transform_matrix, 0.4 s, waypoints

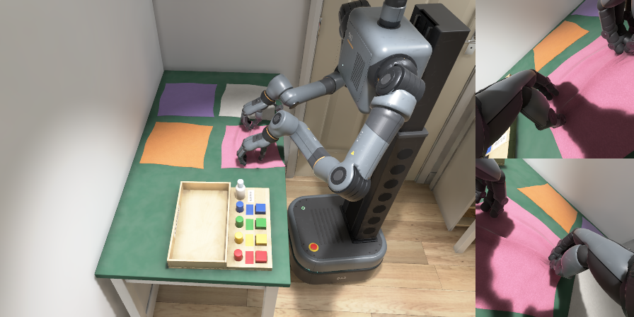R 436 -138 32, 0 1 -100, 99 -13 0, 0, tips 17 46 121, 24 57 124, 6 57 124, -13 53 121. L 453 33 23, 0 0 -100, -99 13 0, 44, tips 17 -17 123, 26 -77 125, 6 -77 125, -15 -77 121. Base. Camera 602 1020 1051, -6 -69 -72, -100 9 0
right matrix: 0.127 0.992 0.002 0.436 0.992 -0.127 0.010 -0.138 0.010 0.001 -1.000 0.032; gripper: 0.000; thumb: 0.017 0.046 0.121; index: 0.024 0.057 0.124; middle: 0.006 0.057 0.124; ring: -0.013 0.053 0.121
left matrix: -0.129 -0.992 -0.001 0.453 -0.992 0.129 0.002 0.033 -0.001 0.001 -1.000 0.023; gripper: 0.044; thumb: 0.017 -0.017 0.123; index: 0.026 -0.077 0.125; middle: 0.006 -0.077 0.125; ring: -0.015 -0.077 0.121
base: 0.000 0.000 0.000

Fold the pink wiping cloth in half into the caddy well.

right matrix: 0.128 0.992 0.001 0.436 0.992 -0.128 0.010 -0.138 0.010 -0.001 -1.000 0.039; thumb: 0.021 0.069 0.107; index: 0.023 0.039 0.116; middle: 0.006 0.048 0.120
left thumb: 0.017 -0.016 0.123
